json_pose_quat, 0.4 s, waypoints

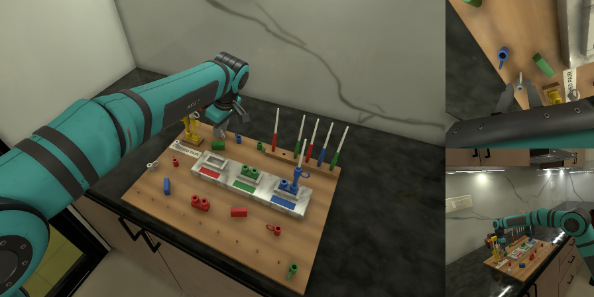R 868 -209 35, 9 19 -98, -90 43 0, 26. Camera 286 -381 587, 66 19 -72, 22 -97 -6
{"arm": {"position": [0.868, -0.209, 0.035], "rotation": [0.089, -0.530, 0.842, 0.055], "gripper": 0.026}}

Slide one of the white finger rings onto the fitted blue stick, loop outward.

{"arm": {"position": [0.868, -0.209, 0.031]}}
